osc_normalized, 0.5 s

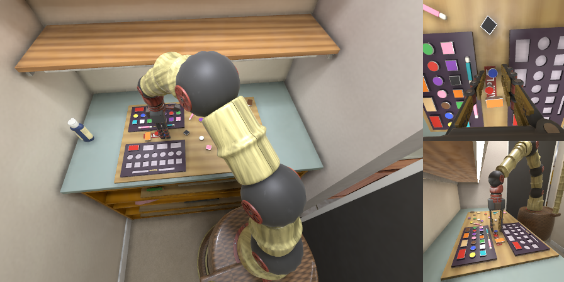R 612 242 46, 1 0 -100, -98 18 0, 35. Camera 46 175 776, 52 -15 -84, -28 -96 0

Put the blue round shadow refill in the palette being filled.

[-0.004, 0.002, -0.029, -0.003, 0.004, 0.001, 0.67]
